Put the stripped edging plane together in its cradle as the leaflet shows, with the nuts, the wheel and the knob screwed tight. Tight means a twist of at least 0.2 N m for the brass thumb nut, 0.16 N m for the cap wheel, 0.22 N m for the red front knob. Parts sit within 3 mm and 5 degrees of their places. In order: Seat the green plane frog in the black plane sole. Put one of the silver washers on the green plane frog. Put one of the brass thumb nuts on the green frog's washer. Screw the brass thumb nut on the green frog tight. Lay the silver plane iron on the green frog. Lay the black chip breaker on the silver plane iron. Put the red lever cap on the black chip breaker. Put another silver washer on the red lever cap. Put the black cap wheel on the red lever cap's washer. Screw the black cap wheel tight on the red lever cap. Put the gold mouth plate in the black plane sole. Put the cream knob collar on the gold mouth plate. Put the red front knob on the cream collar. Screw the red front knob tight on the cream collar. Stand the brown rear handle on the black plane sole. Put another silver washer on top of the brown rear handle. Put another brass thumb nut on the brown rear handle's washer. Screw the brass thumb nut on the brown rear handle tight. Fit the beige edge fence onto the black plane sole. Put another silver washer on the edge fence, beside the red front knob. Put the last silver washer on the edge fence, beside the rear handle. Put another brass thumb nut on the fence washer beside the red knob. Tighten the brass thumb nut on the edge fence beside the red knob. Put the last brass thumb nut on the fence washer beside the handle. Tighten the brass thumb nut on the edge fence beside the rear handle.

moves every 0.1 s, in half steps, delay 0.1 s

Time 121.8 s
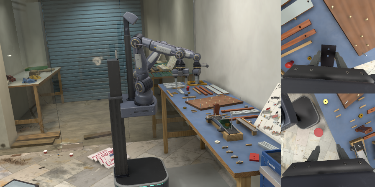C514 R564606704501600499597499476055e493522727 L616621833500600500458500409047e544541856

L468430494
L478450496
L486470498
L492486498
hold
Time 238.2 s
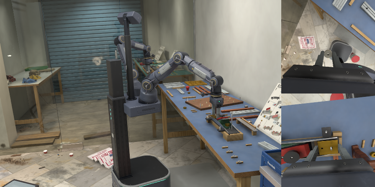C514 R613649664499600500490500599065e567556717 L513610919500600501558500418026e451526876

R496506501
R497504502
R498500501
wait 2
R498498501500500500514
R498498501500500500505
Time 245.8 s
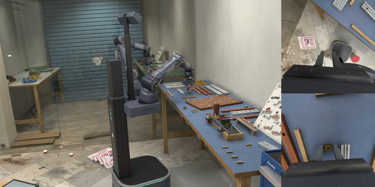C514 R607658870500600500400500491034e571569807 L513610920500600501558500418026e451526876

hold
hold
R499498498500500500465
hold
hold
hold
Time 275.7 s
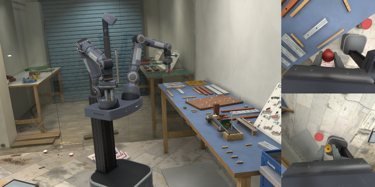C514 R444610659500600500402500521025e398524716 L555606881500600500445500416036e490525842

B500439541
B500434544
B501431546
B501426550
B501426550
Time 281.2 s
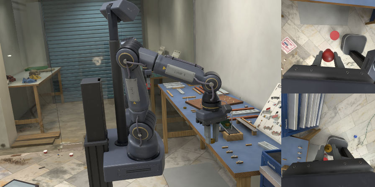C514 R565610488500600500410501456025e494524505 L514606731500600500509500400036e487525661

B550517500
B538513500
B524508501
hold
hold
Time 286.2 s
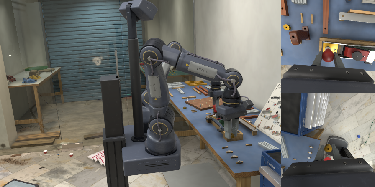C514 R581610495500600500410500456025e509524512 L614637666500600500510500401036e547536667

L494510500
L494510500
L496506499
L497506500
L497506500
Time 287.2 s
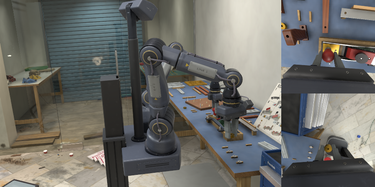C514 R581610495500600500410500456025e509524512 L613642666500600500510500401036e549537667

L499504499
hold
hold
L500500500500502500506
L501498501501510499500
L501498501501546499500
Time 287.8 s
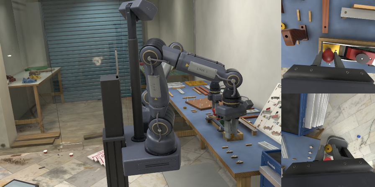C514 R581610495500600500410500456025e510524512 L613642666500600500508500400036e549538667

L501498501501584499500
L501498501501606499500
L500498500501610499500
L500498500501612499500
L500498500501612499500
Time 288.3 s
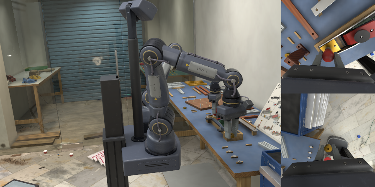C514 R581610495500600500410500456025e510524512 L613642666500600500430500429037e548540673

L500498500501610499500
L500498500501610499500
L500498500501610499500
L499498499501608499500
L499498499500608500500
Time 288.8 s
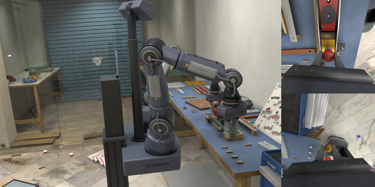C514 R581610495500600500410500456025e509524512 L613642666500600500401500517037e547542679

L499498499500610500500
L499498499500610500500
L499498499500602500500
L499498499500568500500
hold
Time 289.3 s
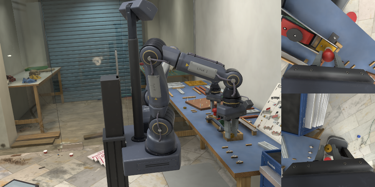C514 R581610495500600500410500456025e509524512 L613642666500600500449500586037e546545684

hold
hold
L497498500500498500515
L497498500500488500507
L497498500500450500500
L497498500500410500500
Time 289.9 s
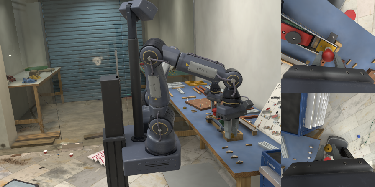C514 R581610495500600500410500456025e509524512 L613642666500600500432500574042e546545683

L499498499500388500500
L499498499500382500500
L497498500500382500500
L499498501499382499500
L499498501499380499500
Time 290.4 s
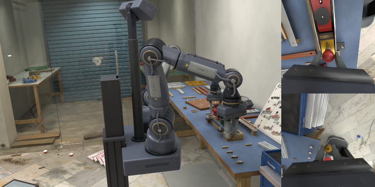C514 R581610495500600500410500456025e509524512 L613642666500600500401500489044e547541677

L497498500500384500500
L497498500500382500500
L499500499500384500500
L497500500500380500500
L497500500500380500500
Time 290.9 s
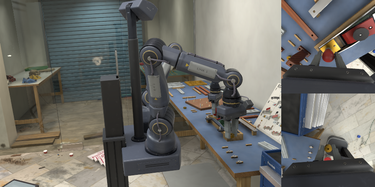C514 R581610495500600500410500456025e509524512 L613642666500600500459500409044e549538670

L499498501499382499500
L500498500499382499500
L497498500500384500500
L497500500500384500500
L497498500500382500500
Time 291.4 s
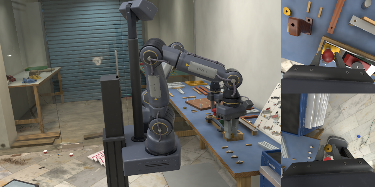C514 R581610495500600500410500456025e509524512 L613642666500600500557500418044e550536662

L497498500499382499500
L499498499499384499500
L500500500500382500500
L500500500500384500500
L499498501500390500490
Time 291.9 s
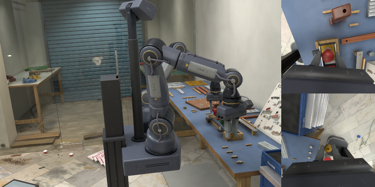C514 R581610495500600500410500456025e509524512 L613642666500600500600500507044e552535654

L497498500499428499500
L497498500500482500500
L497500500500544500500
L497500500500590500500
L499500501500612500500
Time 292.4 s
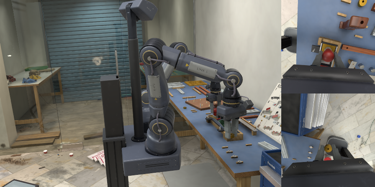C514 R581610495500600500410501456025e509524512 L613642666500600500600500509037e552535653

L499500501500620500500
L499500501500620500495
L500498503500618500500
L500498503500618500500
L500500503501618499500
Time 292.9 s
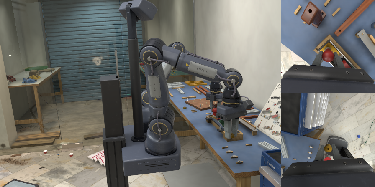C514 R581610495500600500410500456025e510524512 L613642666500600500548500412036e550537662

L501498501501616499500
L501498501500618500500
L500498500500620500500
L500498500501618499500
L500498500501616499500
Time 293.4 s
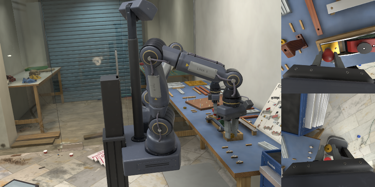C514 R581610495500600500410500456025e510524512 L613642666500600500459500409036e549538670

L500498500500618500500
L500498500500618500500
L500498500500620500500
L500498500500620500500
L499498499500618500500
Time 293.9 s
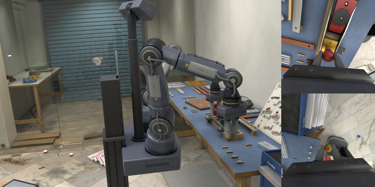C514 R581610495500600500410500456025e509524512 L613642666500600500400500500036e548541676

L499498499500616500500e496516531
L499498499500618500500
L499498499500616500500
L499498499500612500500
L499498499500570500500
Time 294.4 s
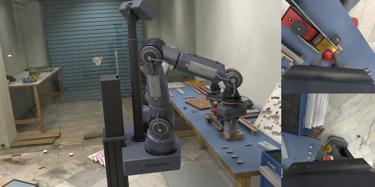C514 R581610495500600500410500456025e510524512 L613642666500600500439500579036e547545683

L497498500500530500500
hold
hold
L497498500500498500515
L497498500500488500507
L497498500500450500500
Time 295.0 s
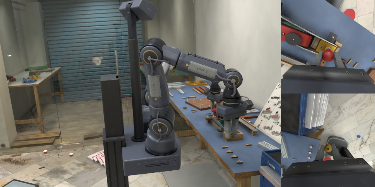C514 R581610495500600500410500456025e509524512 L613642666500600500450500586036e546546684

L497498500500410500500
L497498500500388500500
L499500499500384500500
L499500499500380500500
L499498499499382499500
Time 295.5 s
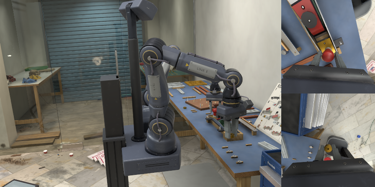C514 R581610495500600500410500456025e509524512 L613642666500600500402500521043e547542678

L499498501499384499500
L497498500500384500500
L499498499500380500500
L499498499500382500500
L499500501500382500500
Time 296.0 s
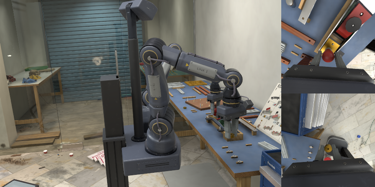C514 R581610495500600500410500456025e510524512 L613642666500600500433500426043e548539671

L499500501500384500500
L497498500499382499500
L497498500499382499500
L497498500500382500500
L499500501500384500500
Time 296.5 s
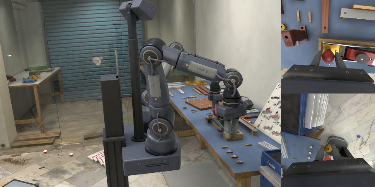C514 R581610495500600500410500456025e510524512 L613642666500600500529500404043e550537664

L500498500500382500500
L497498500499382499500
L497498500499382499500
L497500500500382500500
L499500499500382500500
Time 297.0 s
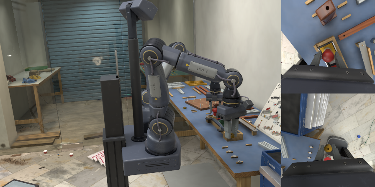C514 R581610495500600500410500456025e509524512 L613642666500600500597500477043e552535656

L499498499500390500490
L497498500500432500500
L499498501500482500500
L499500501500544500500
L499500501500590500500
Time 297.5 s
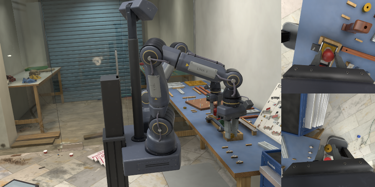C514 R581610495500600500410500456025e510524512 L613642666500600500594500534037e553535652

L499500501500616500500
L499500501500618500495
L499500501500618500500
L499500501500616500500
L499500501500618500500
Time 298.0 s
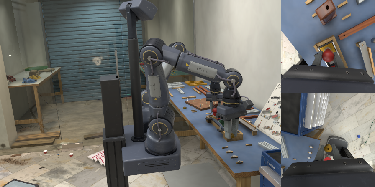C514 R581610495500600500410500456025e510524512 L613642666500600500573500431036e551536661

L499500501500618500500
L500500500500618500500
L500500500500618500500
L500500500501618499500
L500500500501616499500
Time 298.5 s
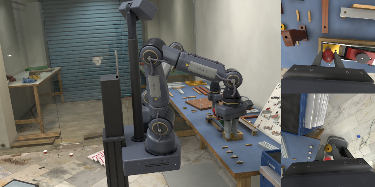C514 R581610495500600500410500456025e510524512 L613642666500600500489500401036e549538669

L500498500501618499500
L500498500501618499500
L500498500501620499500
L500498500501618499500
L500500500501618499500
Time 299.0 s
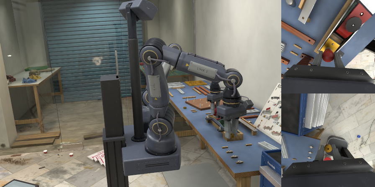C514 R581610495500600500410500456025e510524512 L613642666500600500408500460036e548541676

L500500500501616499500
L499500499501620499500
L499498499501618499500
L499498499500620500500e494520530
L499498499500608500500
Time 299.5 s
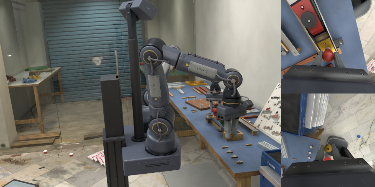C514 R581610495500600500410500456025e510524512 L613642666500600501418500558036e547544682

L499498499500574500500
hold
hold
L497498500500500500500
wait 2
L497498500500498500514
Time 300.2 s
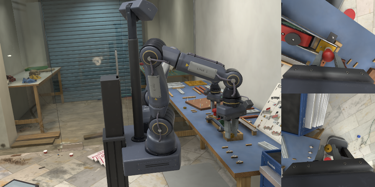C514 R581610495500600500410500456025e509524512 L613642666500600500450500587036e546546684

L497498500500488500507
L497498500500450500500
L497498500500410500500
L499500499499386499500
L500500500499384499500
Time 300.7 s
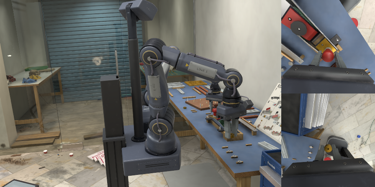C514 R581610495500600500410500456025e509524512 L613642666500600500413500549043e547544681

L497500500500384500500
L499498499500382500500
L499498499500384500500
L499498501500382500500
L499498501499382499500
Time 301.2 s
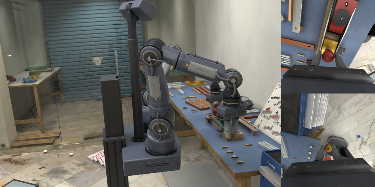C514 R581610495500600500410500456025e509524512 L613642666500600500413500451043e548541674

L497498500499382499500
L497498500500382500500
L499498499500384500500
L499500499500382500500
L497500500499384499500
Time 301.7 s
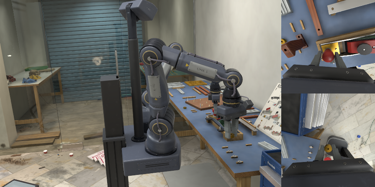C514 R581610495500600500410500456025e509524512 L613642666500600500498500400043e549538667

L497498500499382499500
L497498500500382500500
L499498499500382500500
L500500500500384500500
L499500501499384499500
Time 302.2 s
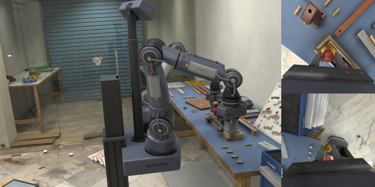C514 R581610495500600500410500456025e509524512 L613642666500600501585500448043e551536659

L499500501499382499500
L497498500499382499500
L497498500500388500490
L497498500500432500500
L497498500500484500500
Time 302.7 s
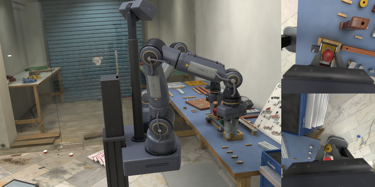C514 R581610495500600500410500456025e509524512 L613642666500600500593500537043e553535651

L499498501500544500500
L499500501500590500500
L499500501500614500500
L499500501500618500500
L499500501500620500495
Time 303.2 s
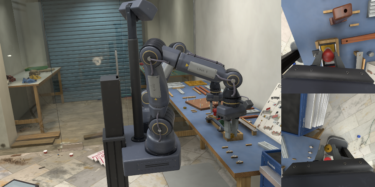C514 R581610495500600500410500456025e509524512 L613642666500600500590500457037e551536658

L499500501500620500500
L499500501500616500500
L499500501501618501500
L500500500503616500500
L500500500501618499500
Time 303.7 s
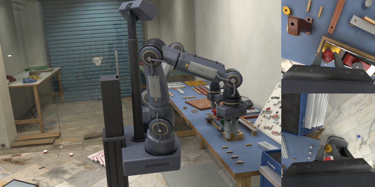C514 R581610495500600500410500456025e509524512 L613642666500600500510500400037e549537666

L500500500501618499500
L500500500500620500500
L500500500503620500500
L500500500501618499500
L500500500501616499500
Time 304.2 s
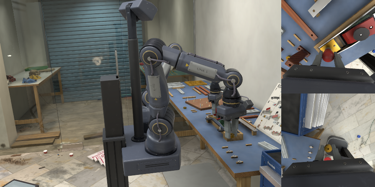C514 R581610495500600500410500456025e509524512 L613642666500600500425500434037e548540673

L500500500500616500500
L500500500500620500500
L500500500500620500500
L499500499500618500500
L499500499500616500500
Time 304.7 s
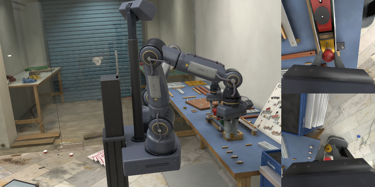C514 R581610495500600500410500456025e509524512 L613642666500600500405500532037e547543679

L499500499500616500500
L499500499500610500500e497518530
L497500500500572500500
L497500500500530500500
hold
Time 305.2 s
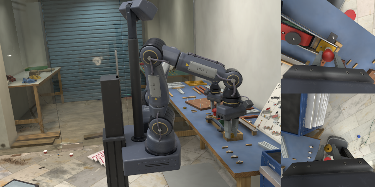C514 R581610495500600500410500456025e510524512 L613642666500600500450500587037e547546685

hold
L497500500500496500514
L497500500500488500507
L497500500500450500500
L499498499500410500500
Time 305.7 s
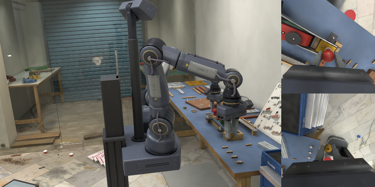C514 R581610495500600500410500456025e510524512 L613643666500600500432500573050e547546684

L500496500500386500500
L500498500500384500500
L499500501500382500500
L497498500500382500500
L499498499500382497500
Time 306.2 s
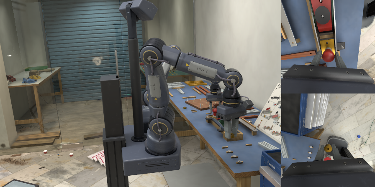C514 R581610495500600500410500456025e509524512 L613643666500600500401500490044e548542677

L499498499501382499500
L497498500500382500500
L497498500499382499500
L499498501499384499500
L499498499500382500500
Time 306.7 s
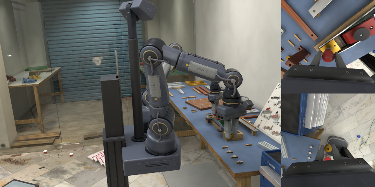C514 R581610495500600500410500456025e509524512 L613642666501600500459501409044e548539671

L499500499499382501500
L499500499499382499500
L499498501499382499500
L497498500500382500500
L497498500500384500500
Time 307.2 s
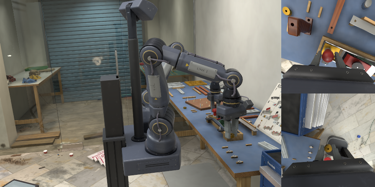C514 R581610495500600500410500456025e509524512 L613642666500600500558500418044e550537663

L497500500500384500500
L497500500499382499500
L499500501499380499500
L499498501500382500500
L499498499500390500490
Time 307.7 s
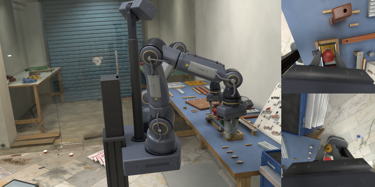C514 R581610495500600500410500456025e509524512 L613642666500600500598500518044e552535654

L499498499500430500500
L497500500500484500500
L497500503500544500500
L497498503500590500500
L499498501500614500500
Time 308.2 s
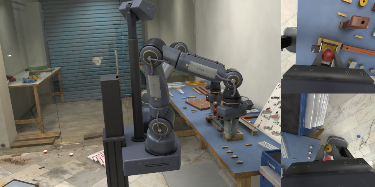C514 R581610495500600500410500456025e509524512 L613643666500600500600500507037e552536654

L499498501500616500495
L499498501500618500500
L500498503500618500500
L500498503500620500500
L500498503501616499500
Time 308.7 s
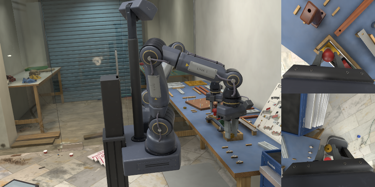C514 R581610495500600500410500456025e510524512 L613643666500600500549500413036e550537663

L501498501501618499500
L501498501501618499500
L501498501500620500500
L501498501501620499500
L500498500501618499500
